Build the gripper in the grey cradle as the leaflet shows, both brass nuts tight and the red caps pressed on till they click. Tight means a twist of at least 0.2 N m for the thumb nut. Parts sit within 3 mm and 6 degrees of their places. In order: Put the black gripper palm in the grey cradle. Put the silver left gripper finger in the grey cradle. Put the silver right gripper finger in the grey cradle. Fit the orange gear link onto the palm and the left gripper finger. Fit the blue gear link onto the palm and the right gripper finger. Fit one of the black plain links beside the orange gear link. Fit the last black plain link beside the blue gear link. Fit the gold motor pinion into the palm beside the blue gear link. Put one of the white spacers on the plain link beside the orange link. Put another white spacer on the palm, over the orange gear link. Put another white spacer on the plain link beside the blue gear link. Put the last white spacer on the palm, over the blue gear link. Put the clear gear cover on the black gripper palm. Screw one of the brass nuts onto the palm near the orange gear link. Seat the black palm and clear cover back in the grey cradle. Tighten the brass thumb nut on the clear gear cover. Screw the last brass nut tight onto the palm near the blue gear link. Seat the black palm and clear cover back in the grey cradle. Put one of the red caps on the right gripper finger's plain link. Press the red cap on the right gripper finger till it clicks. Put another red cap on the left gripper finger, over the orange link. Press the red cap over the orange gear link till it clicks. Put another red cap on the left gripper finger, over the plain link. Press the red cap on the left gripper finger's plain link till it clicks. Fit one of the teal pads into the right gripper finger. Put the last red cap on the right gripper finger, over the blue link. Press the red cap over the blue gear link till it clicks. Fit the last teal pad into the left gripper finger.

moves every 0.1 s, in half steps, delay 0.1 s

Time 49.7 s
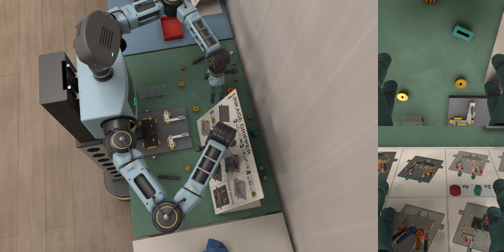C569 R522798341500600500482500598112t519434631i519566631m481566631r481434631e479755279 L521817423496600500518501402112t519565631i519436632m481436632r481564632e478752484

Lt500488500i500511500m500512500r500488500
Li500512500
Lt500489500i500512500m500512500r500488500
Lt500489500i500511500m500511500r500489500
Lt500489496i500511497m500511497r500489497
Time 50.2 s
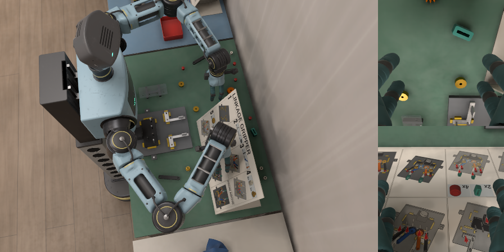C569 R522798341500600500482500598112t519434631i519566631m481566631r481434631e479755279 L521817423496600500518501402091t519554631i519446631m481446631r481554631e478752484

Lt500489492i500511492m500511492r500489492
Lt500485484i500513486m500514486r500486486
Lt500485484i500516483m500516483r500484483
Lt500488487i500513486m500513486r500487486
Lt500491492i500510490m500509490r500491490
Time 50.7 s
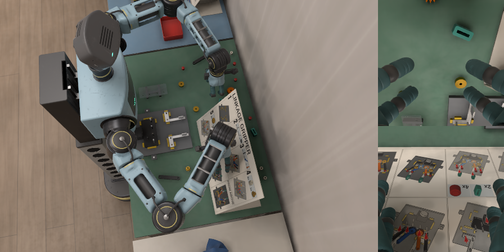C569 R522798341500600500482500598112t519434631i519566631m481566631r481434631e479755279 L521817423496600500518501402046t519530615i519468617m481468617r481532617e478752484

Lt500492496i500509494m500508494r500492494
Lt500492498i500509497m500508497r500492497
Li500505499m500505499r500495499
Lt500496499i500503498m500503498r500497498
Lt500499500i500501500m500501500r500499500
